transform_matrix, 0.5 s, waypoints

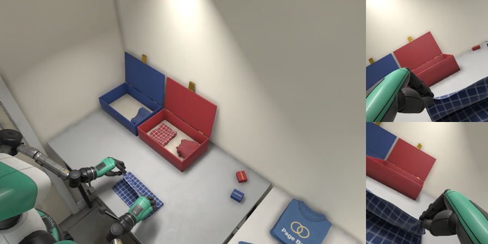R 459 -91 78, 56 19 -81, 82 -3 57, 0, tips 14 41 125, 22 48 125, 4 48 126, -12 47 122, -28 49 109. L 482 104 85, 55 -23 -81, -82 4 -57, 0, tips 14 -42 125, 21 -52 126, 4 -50 125, -13 -47 122, -27 -49 110. Base. Camera 136 -615 1205, 50 47 -73, 68 -73 -1
right matrix: -0.079 0.824 0.561 0.459 0.982 -0.033 0.187 -0.091 0.173 0.565 -0.807 0.078; gripper: 0.000; thumb: 0.014 0.041 0.125; index: 0.022 0.048 0.125; middle: 0.004 0.048 0.126; ring: -0.012 0.047 0.122; little: -0.028 0.049 0.109
left matrix: -0.160 -0.822 0.546 0.482 -0.973 0.037 -0.230 0.104 0.168 -0.568 -0.806 0.085; gripper: 0.000; thumb: 0.014 -0.042 0.125; index: 0.021 -0.052 0.126; middle: 0.004 -0.050 0.125; ring: -0.013 -0.047 0.122; little: -0.027 -0.049 0.110
base: 0.000 0.000 0.000

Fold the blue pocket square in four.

right matrix: -0.093 0.765 0.637 0.441 0.982 -0.036 0.187 -0.091 0.166 0.643 -0.748 0.060; thumb: 0.017 0.064 0.115; index: 0.020 0.038 0.121; middle: 0.005 0.041 0.123; ring: -0.012 0.048 0.122
left matrix: -0.177 -0.759 0.627 0.463 -0.972 0.036 -0.231 0.105 0.153 -0.650 -0.744 0.064; thumb: 0.017 -0.064 0.115; index: 0.020 -0.039 0.121; middle: 0.005 -0.045 0.123
base: 0.000 0.000 -0.001
